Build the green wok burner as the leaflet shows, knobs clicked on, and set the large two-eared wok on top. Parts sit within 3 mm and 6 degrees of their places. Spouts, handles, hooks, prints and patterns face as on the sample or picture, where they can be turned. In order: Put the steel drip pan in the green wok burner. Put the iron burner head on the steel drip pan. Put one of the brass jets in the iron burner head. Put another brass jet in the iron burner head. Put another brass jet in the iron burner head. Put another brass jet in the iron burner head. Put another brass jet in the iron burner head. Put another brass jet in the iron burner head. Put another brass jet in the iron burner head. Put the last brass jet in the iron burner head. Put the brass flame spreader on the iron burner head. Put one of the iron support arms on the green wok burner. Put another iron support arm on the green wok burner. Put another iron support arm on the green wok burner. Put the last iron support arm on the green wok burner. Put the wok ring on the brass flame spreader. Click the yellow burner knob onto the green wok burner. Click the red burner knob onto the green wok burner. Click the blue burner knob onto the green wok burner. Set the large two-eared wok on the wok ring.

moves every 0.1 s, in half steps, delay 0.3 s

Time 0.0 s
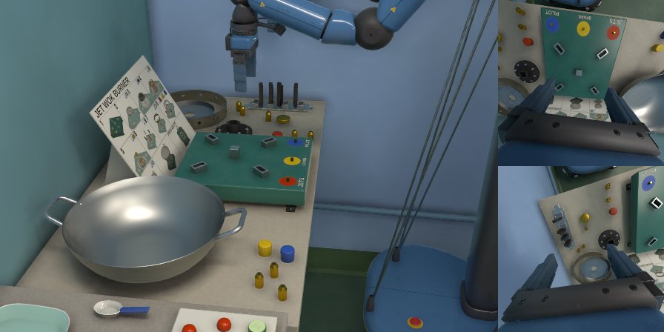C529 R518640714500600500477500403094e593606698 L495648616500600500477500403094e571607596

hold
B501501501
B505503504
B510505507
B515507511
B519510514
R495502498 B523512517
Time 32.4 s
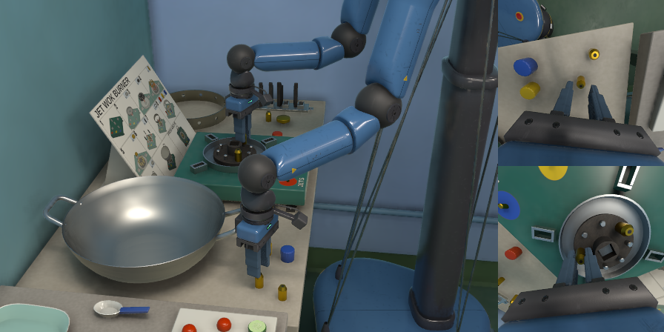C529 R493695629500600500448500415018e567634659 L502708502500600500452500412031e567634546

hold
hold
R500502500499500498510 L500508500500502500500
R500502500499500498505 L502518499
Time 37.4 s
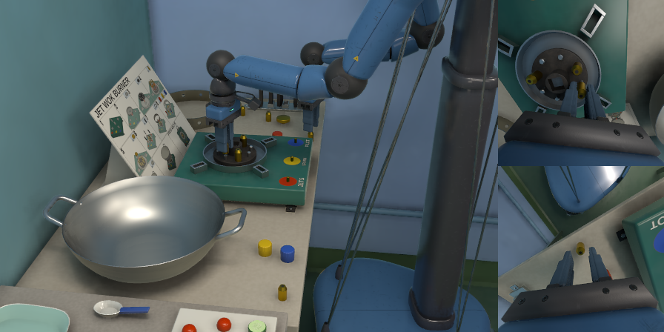C529 R544708672500600500451500413031e622631666 L481691609500600500448500415018e553630576

L500508500
L500510500
L500510500
L500510500
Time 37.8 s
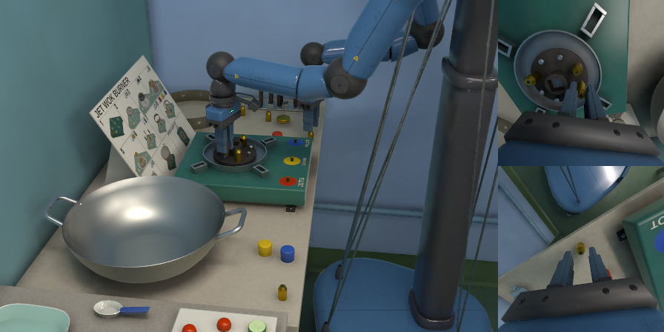C529 R544708672500600500451500413031e622631666 L481693609500600500448500415018e553629576

L500510500
L500510500
L500506500
hold
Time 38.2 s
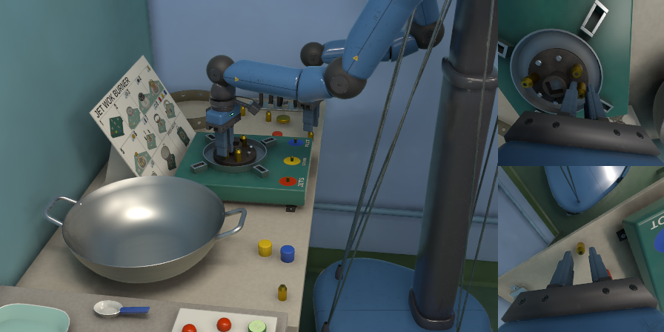C529 R544708672500600500451500413031e622631666 L481695609500600500448500415018e553629576

hold
R501508502 L500500500501500502510
R501518502 L502500499501500502505
R500524500
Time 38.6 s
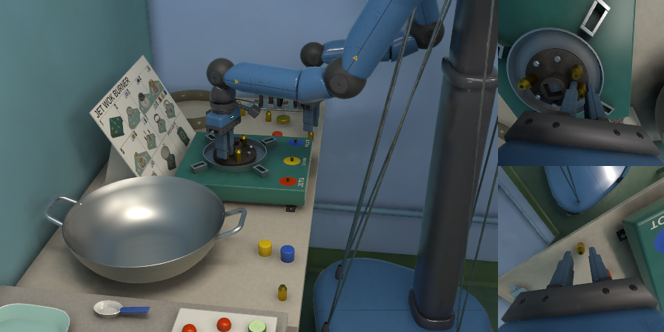C529 R544708672500600500451500413031e622631666 L481697609500600500448500415018e553629576

R500528500 L500500500
R500526500
R500520500
R500510500
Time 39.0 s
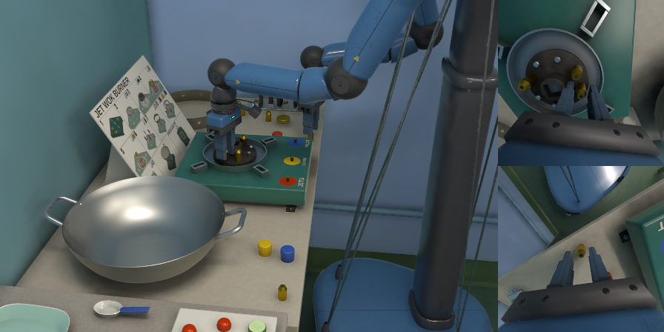C529 R544711672500600500451500413031e621631666 L481697609499600500448500415028e554630576

R500502500
hold
R500498500500500500469
hold
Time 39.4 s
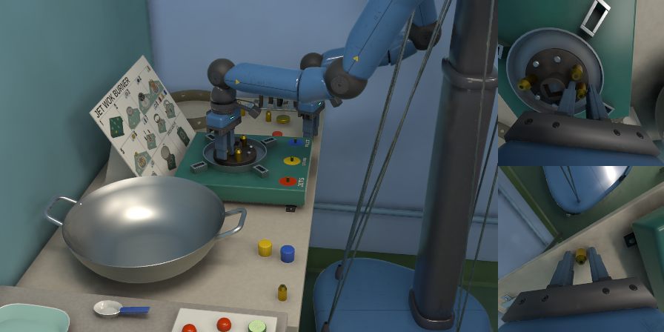C529 R544716672500600500451500413031e620632666 L481697609499600500448500415023e553630576

R500500500
hold
hold
hold
R499492498 L500490500
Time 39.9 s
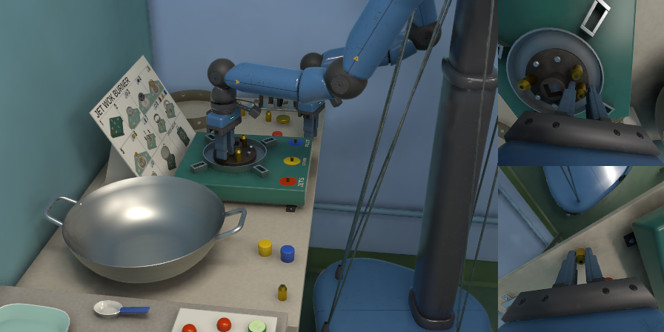C529 R544716672500600500451500413018e620632666 L481697609499600500448500415023e553630576

R497476499 L500476500
R484458490500494500500 L504458489499502498500
R465446475500486500500 L511444472499504498500
R445442460500480500500 L521454447500506500500
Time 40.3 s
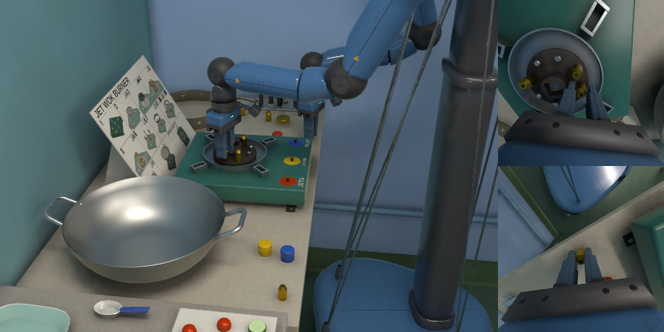C529 R544714672500600500451500413018e620632666 L481695609499600500448500415023e553630576

R431444451500476500500 L530486421500510500500
R425446448499474498500 L535510404500512500508
R422448447499472498500 L538518401500512500500
R422450447498472501500 L538518401499512498500
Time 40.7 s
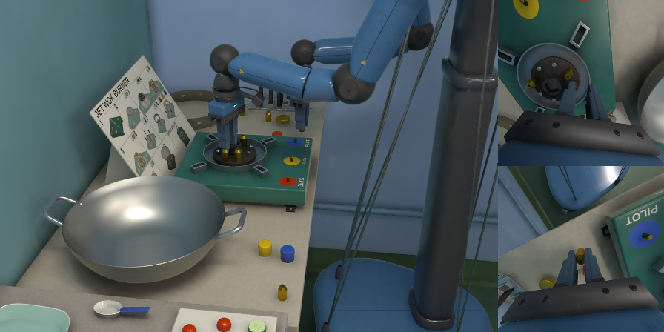C529 R535703665500600500462500408018e616633669 L484686601499600500445500417023e557632573

R422454447498472501500 L537518404499512498500
R421460445500472500500 L537518404498512501500
R419466444500472500500 L537518404498512501500
R415476442500470500500 L539518403500510500500
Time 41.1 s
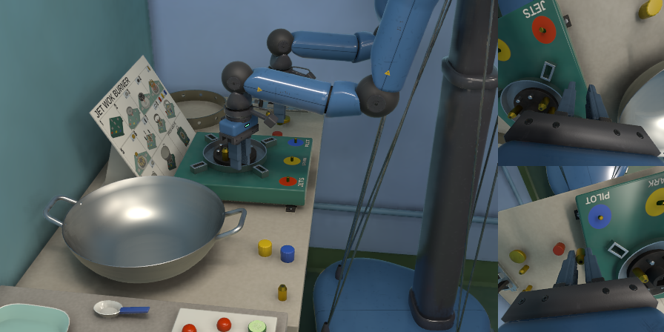C529 R517691653500600500483500402018e598637670 L492689579500600501437501422028e569636564

R413486441500470500500 L537518404500510500500
R416498443498472501500 L536518402497512499500
R426514450498474501500 L536518402497512499500
R446526464498480501500 L532516402498512501500
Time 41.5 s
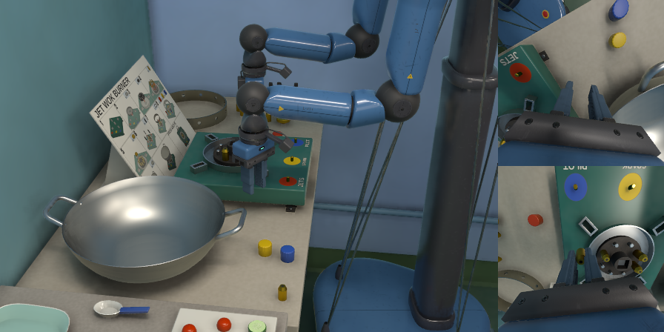C529 R499685640500600500505500400018e577637665 L501693557500600501430501428031e580637560

R473532482499490503500 L529516401498512501500
R493528495 L524518399497512499500
R500512500500500500500 L518518397497512499500
L516516396497512499500
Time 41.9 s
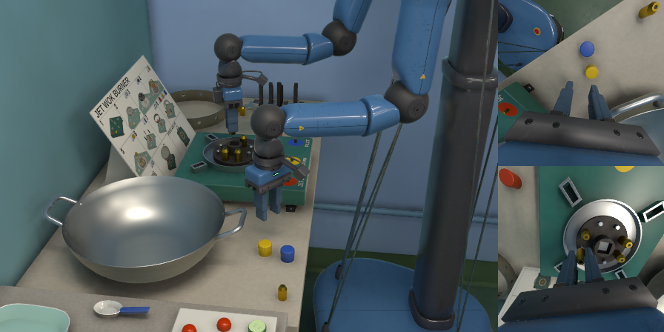C529 R484689631501600500523500403018e560632658 L509697535500600501424500435031e585637560

R501500502500500500500 L508516395498510501500
L505516397500510500500
L500516402499510498500
L499518422497508499500
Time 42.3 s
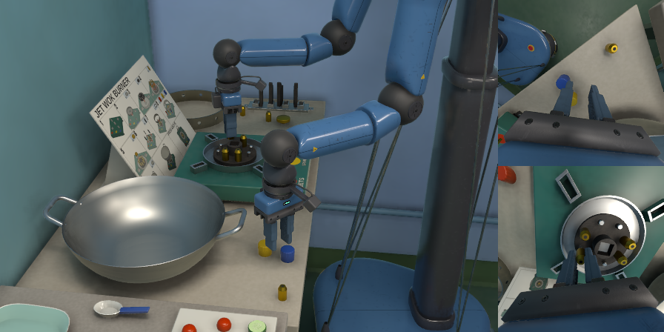C529 R484691630500600500523500403018e559632657 L513701512500600500418500442031e581637557

L500522455
L500520482498502501500
hold
L498500501
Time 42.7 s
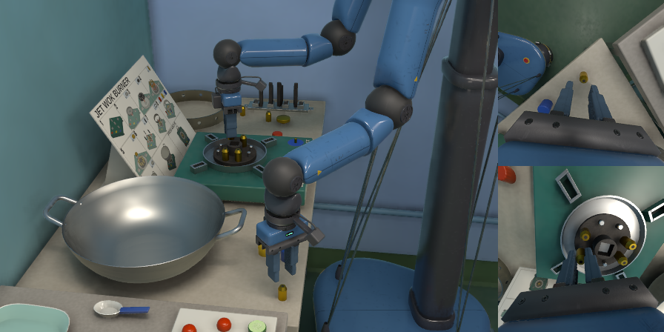C529 R484692630500600500523500403018e559632658 L514706493500600501415500448031e573635547

hold
hold
R499500498
R499504498
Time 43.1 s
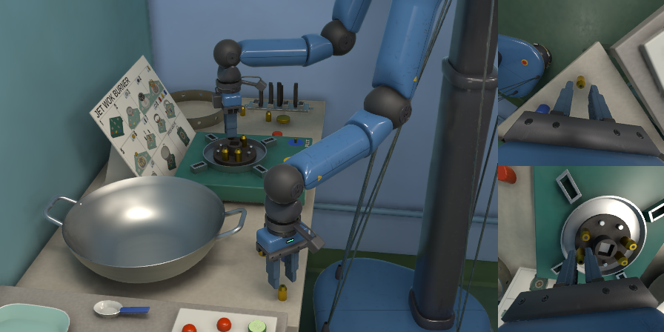C529 R484691631500600500523500403018e559632658 L514708492500600500414500448031e571635546

R500506500
R500508500
R500510500
R500510500
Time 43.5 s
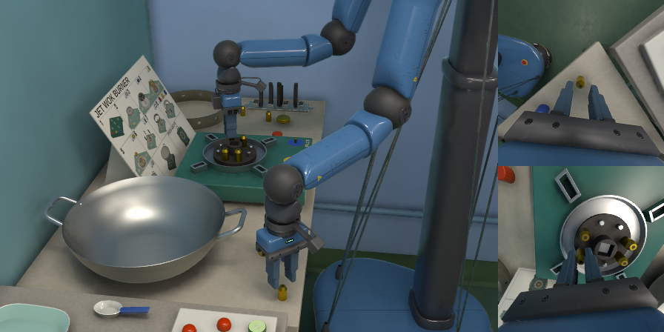C529 R484692630500600500523500403018e559632658 L514708492500600500414500448031e571635546

R500510500
R500510500
R500510500
R500510500
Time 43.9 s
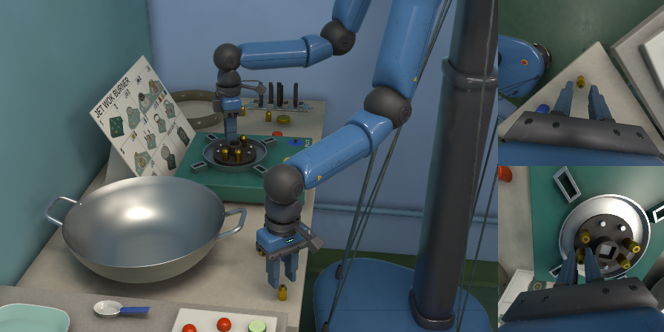C529 R484695630500600500523500403018e559632657 L514708492500600500414500448031e571635546

R500506500
hold
hold
R500502500500500500510 L499508498
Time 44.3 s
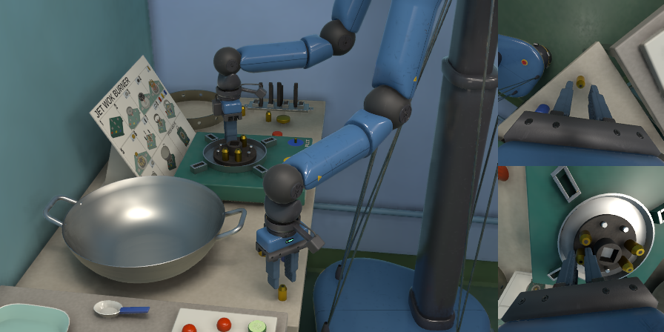C529 R484697630500600500523500403018e559632657 L514708492500600500414500448031e571635546

R500502500500500500505 L502518499
L502524499
L500528500
L500526500
L500520500
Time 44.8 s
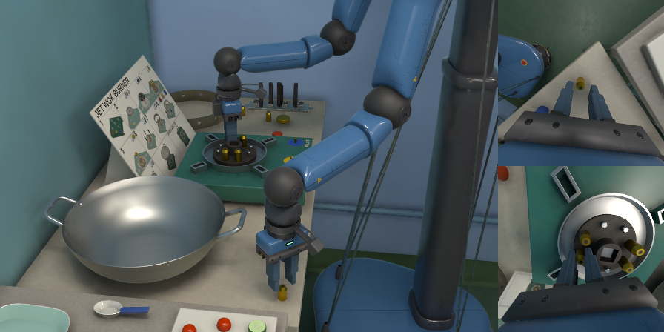C529 R484697630500600500523500403018e559632657 L514710492500600500414500448031e571635546

hold
hold
L501500502500500500469
hold
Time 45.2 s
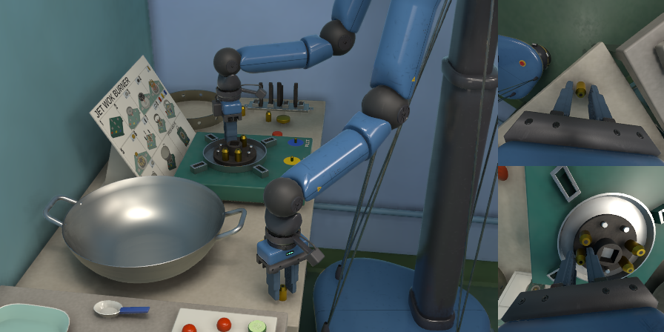C529 R484697630500600500523500403023e559632657 L514715492500600500414500448031e570634545

L500500500
hold
hold
hold
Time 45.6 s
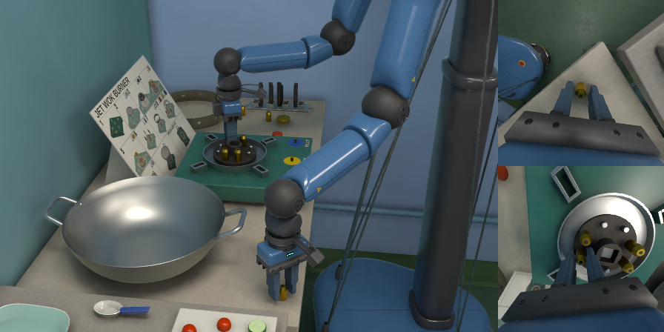C529 R484697630500600500523500403023e559632657 L514716492500600500414500448031e570634545

R501496502 L500496500
R500482500 L501484502
R501466502 L500470509
R507450514 L494460537500504500500
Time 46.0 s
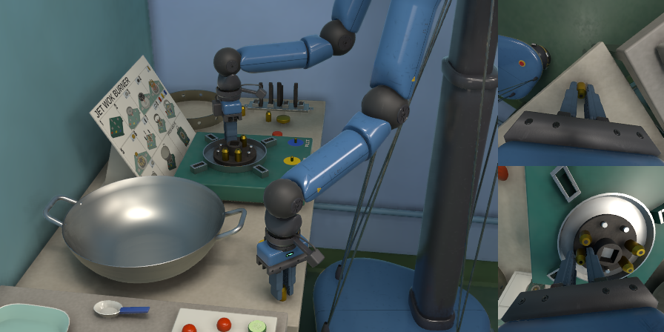C529 R484697630500600500523500403023e559632657 L514716492500600500414500448018e570634544

R513444531 L488458566500506500500
R521472561 L488466589500506500500
R532508587500500500508 L486472598500506500500
R535524597500502500500 L484476602502506499500
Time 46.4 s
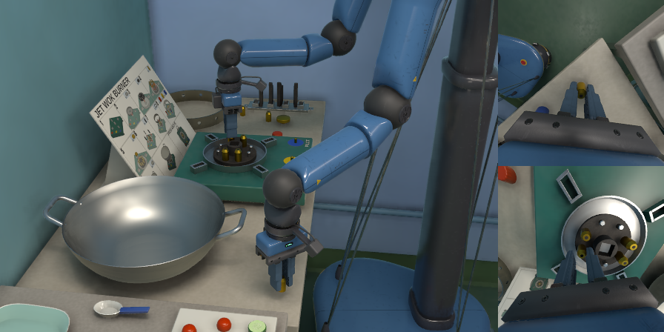C529 R484690631500600500523500403023e560632658 L513710496500600500414500449018e572635547

R535526597 L484478602502506499500
R536526596502502499500 L483478600502506499500
R536524596 L483478600503508501500
R534524595 L481478601503508501500
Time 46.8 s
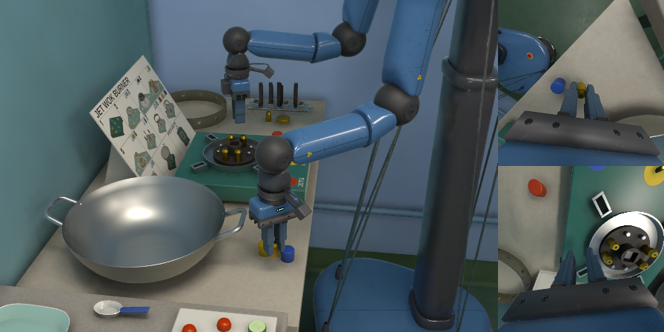C529 R490689648500600499522499403023e569635664 L510703517500600499411500454018e579637556

R535526597500502500500 L478478600500506500500
R535526597 L474478600500506500500
R535524597502502499500 L469478600503508501500
R535524597 L466478597503508501500
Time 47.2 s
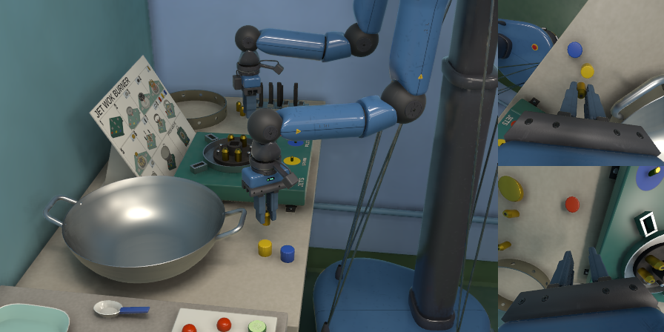C529 R498694670500600499522499402031e578637668 L506698539500600500409500459018e583637559

R535526594503502501500 L463476596502506499500
R534524590 L463476596502506499500
R529524582 L460478596500508500500
R518526554 L460478596500508500500
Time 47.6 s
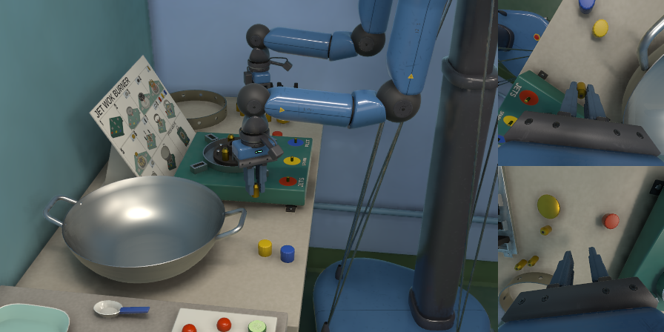C529 R506700692500600499520499402031e582637670 L500693561500600499407500464018e579637560

R508526525 L458476595503506501500
R503516510 L457476593503506501500
L457476593500506500500
L459478592500508500500
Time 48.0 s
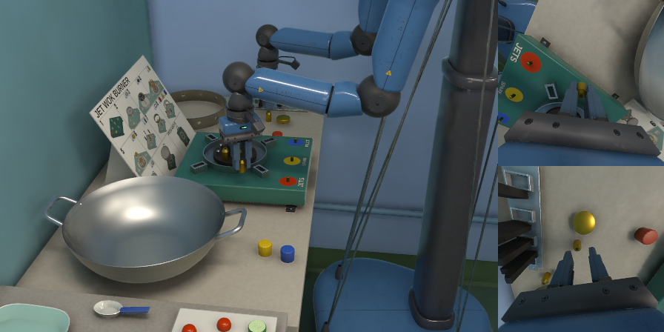C529 R512706708500600499519500402031e582637671 L491688583500600499405500469018e568635565

L459484589503508501500
L468508574
L476532554500504500500
L486540529
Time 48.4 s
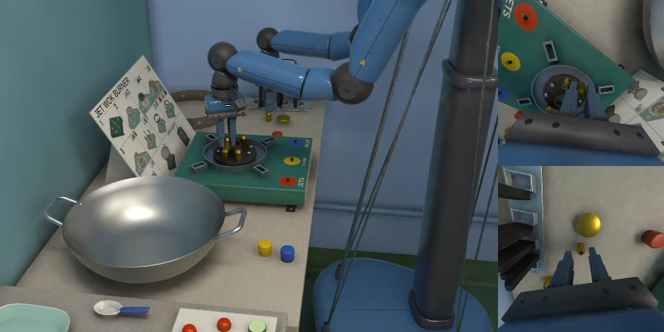C529 R512708710500600500520500402031e582637672 L481683604500600499403500474018e555631574

L495536509
L500522500
hold
hold
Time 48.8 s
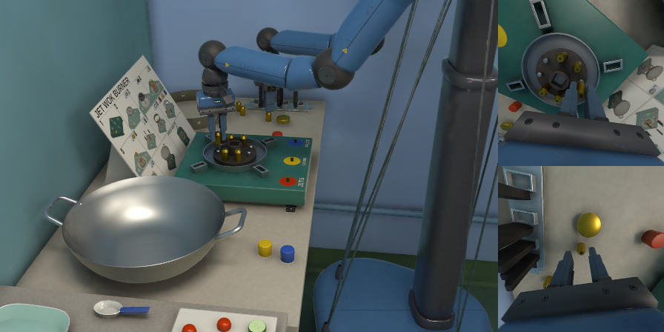C529 R512708710500600500520500402031e582637672 L476689616501600499403500477018e547625581

hold
hold
L501502497
L501504497501500502500
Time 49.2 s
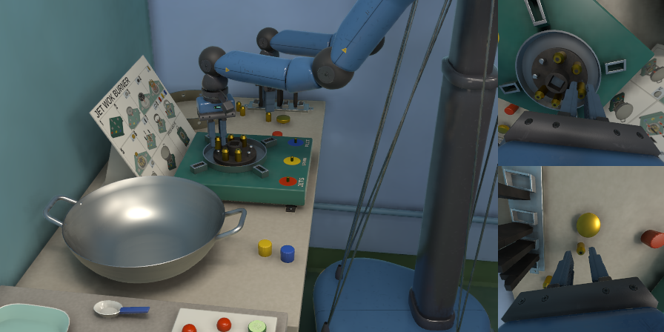C529 R513708710500600500520500402031e582637672 L476691616500600500403500477018e546625581

L502508499
L500510500
L500510500
L500510500
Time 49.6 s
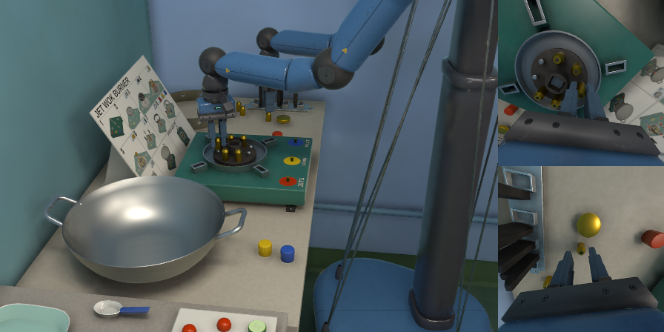C529 R512708710500600500520500402031e582637672 L476692616500600500403500477018e547626581

L500512500
L500510500
L500508500
L502506499
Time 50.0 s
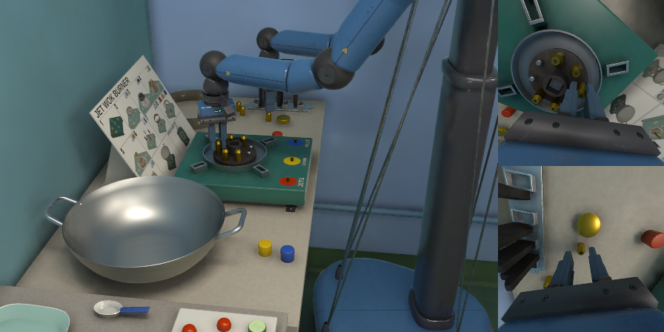C529 R512708710500600500520500402031e582637672 L476695616500600500403500477018e547625581

hold
L500500500
hold
L500500500500500500510
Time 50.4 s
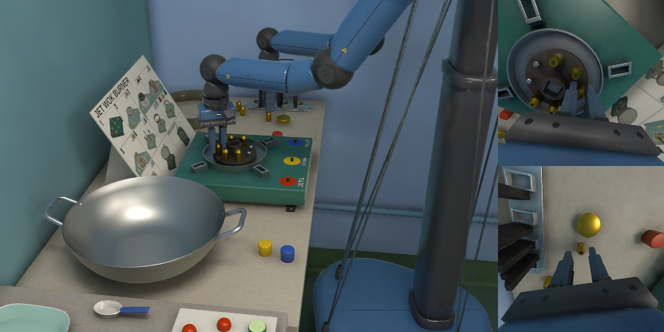C529 R512708710500600500520500402031e582637672 L476697616500600500403500477018e547625581

R500504500 L500500500500500500505
R498512501
R498522501
R500528500
R500528500
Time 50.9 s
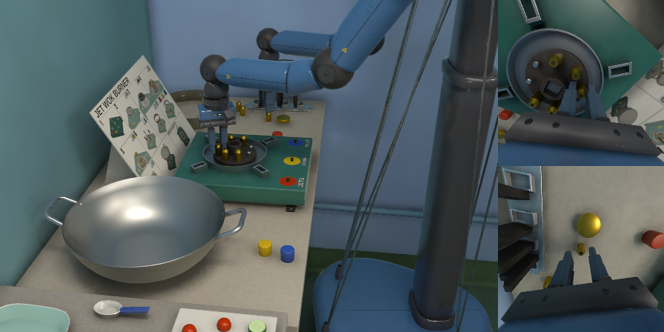C529 R512709710500600500520500402031e582637672 L476697616500600500403500477027e546625581

R500522500500502500500
R502512499
R502504499500500500500
hold
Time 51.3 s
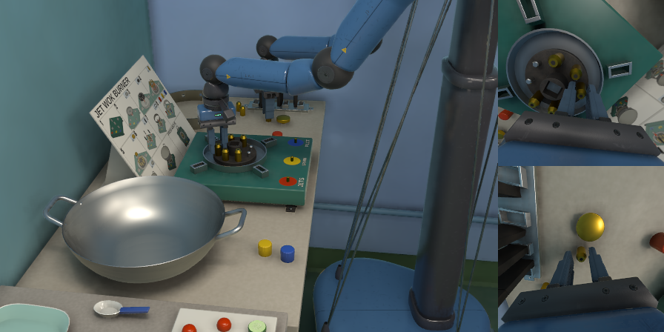C529 R512715710500600500519500402031e581637672 L476697616500600500403500477023e546625581

R500500500500500500469
hold
hold
hold
hold
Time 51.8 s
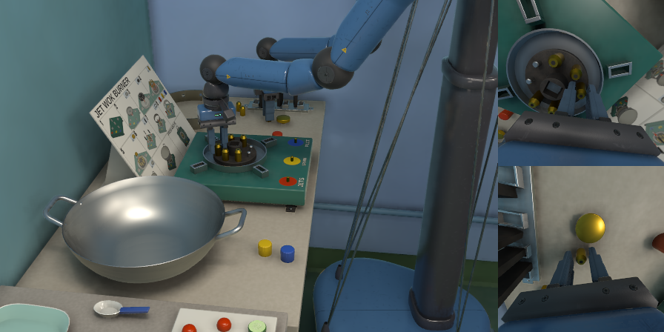C529 R512716710500600500519500402031e580637673 L476697616500600500403500477023e546625581

R500490500 L500490500
R499476498 L500476500
R493460481500494500500 L506458490502496499500
R484450459500488500500 L514442479502492499500
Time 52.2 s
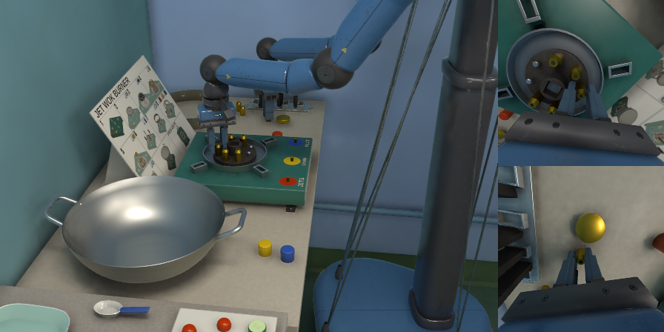C529 R512716710500600500519500402018e580637673 L476697616500600500403500477023e546625581

R475448436500482500500 L526456458503482501500
R468454422500478500500 L540490431505470502522
R465458415499476498500 L550514417508464503500
R465458415497476499500 L550520415506464504500
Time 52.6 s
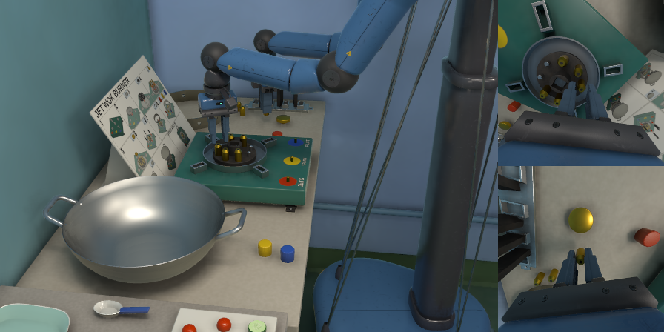C529 R510706704500600500525500403018e582637671 L477686613499600501404500472023e549627579

R465458415498476501500 L547522414506464504500
R463458416498476501500 L545522415506464504500
R463460416498476501500 L540522413504464504500
R464464413500476500500 L534522412504464504500
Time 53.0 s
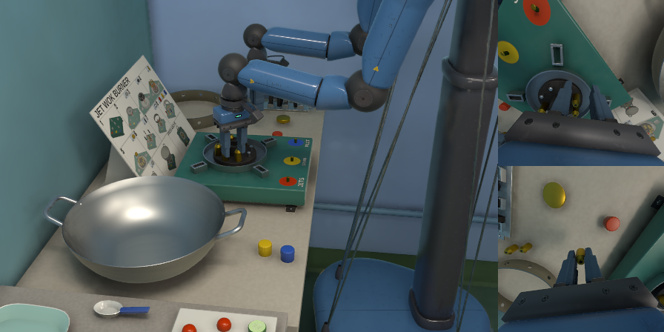C529 R502697685500600500542500409018e581637670 L488689595496600506415499448042e564634568

R463468411500476500500 L531522409504464504500
R463474411497474499500 L527522406504464504500
R462480410497474499500 L522522404503464505500
R459486409500474500500 L519522403503464505500
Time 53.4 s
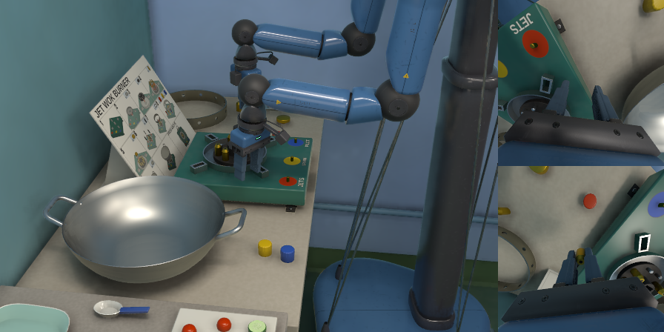C529 R494688665500600501559501419018e575636668 L497694575490599509433500426045e580637561

R459492409500474500500 L517522404504464507500
R461498408498474501500 L515522403502464508500
R464506413498476501500 L513520404501466506500
R469518424498478501500 L512518411500468504500
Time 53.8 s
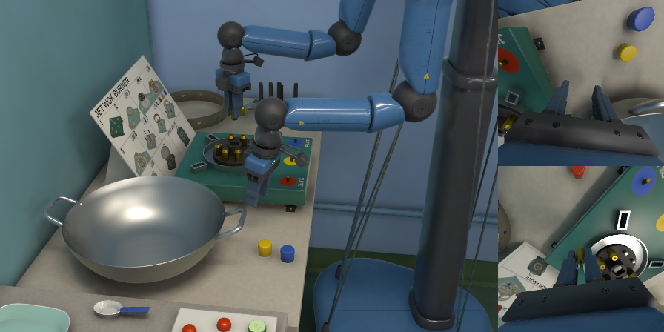C529 R485685645500600501574500432018e564634663 L502699554484598509456501410045e589637561

R479528448500486500500 L507520434500476504500
R490532476500494500500 L503524465499486503500
R497524495 L502520486
L501508497
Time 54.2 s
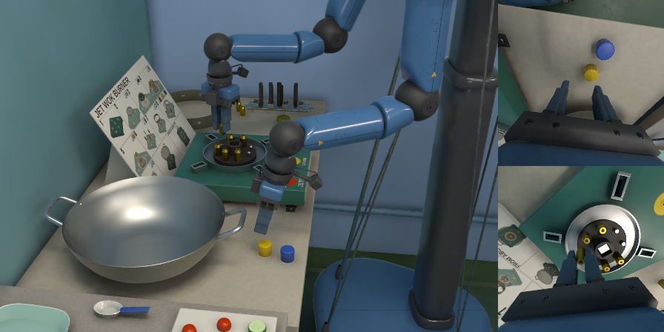C529 R478687627501600500584500446018e553629655 L505703534477597506480501402045e591637562

hold
hold
hold
R499502498
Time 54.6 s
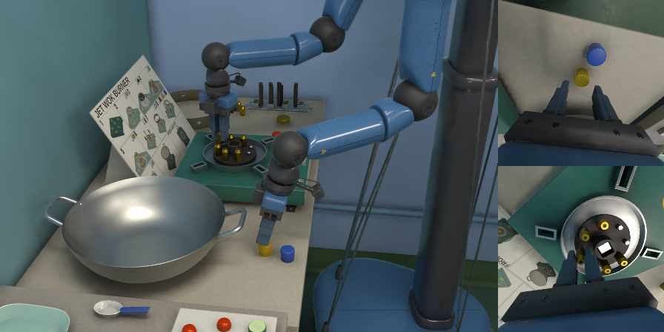C529 R477692625500600500585500448018e551628654 L505707531476597504484501401045e590637562

R499504498
R500506500
R500508500499500503500
R500510500
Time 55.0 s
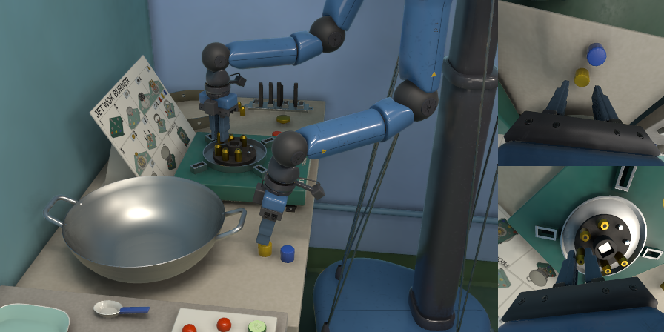C529 R477692625500600500585500448018e551628654 L505707531476597504484500401045e591637562

R500510500
R500510500
R500510500
R500510500
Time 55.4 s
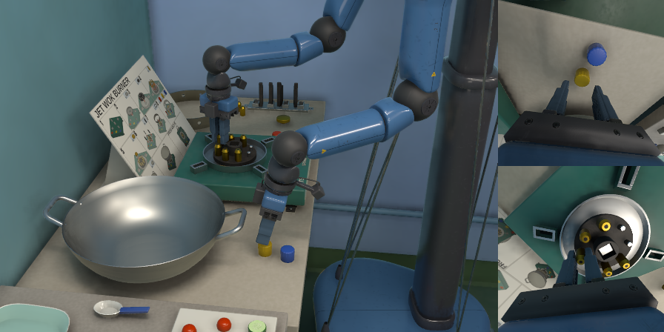C529 R477694625499600500585500448018e551628654 L505707531476597504484500401045e590637562

R500508500
R500504500
hold
hold
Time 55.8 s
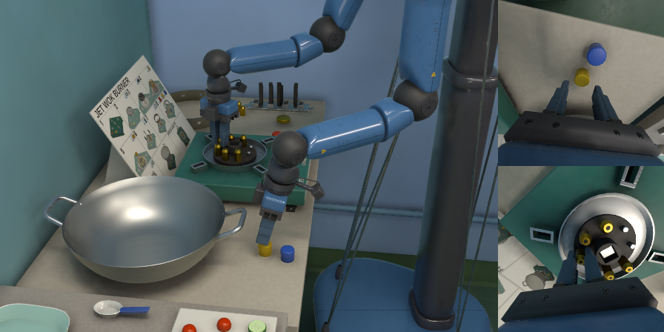C529 R477697625499600500585500448018e551628654 L505707531476597504484500401045e590637562

R500500500500500500510
R500500500500500500505
hold
hold
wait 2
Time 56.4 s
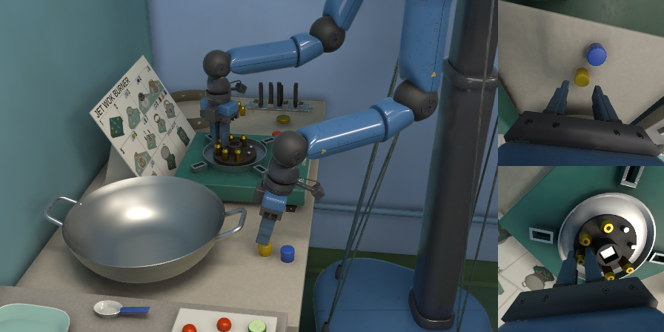C529 R477697625499600500585500448018e551628654 L505707531476597504484500401045e590637562

R501494502
R501480502
R501464506
R504448522500498500500
R507450546499496498500
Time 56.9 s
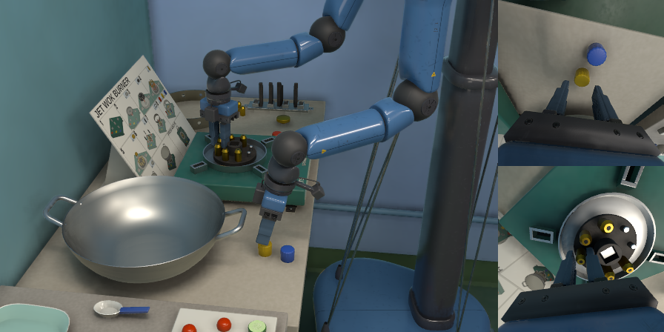C529 R477696625499600500585501448023e551628654 L505707531476597504484500401045e590637562

R510478575499494498500
R514508596502494499508
R516520604502494499500
R515522602500494500500
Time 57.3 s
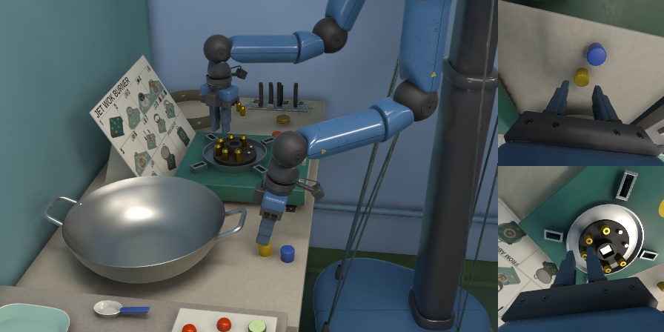C529 R478687630500600499586500449023e554630656 L505707531476597504484500401045e590637562

R517522601500494500500
R515522602503494501500
R515522602503494501500
R517522601500492500500
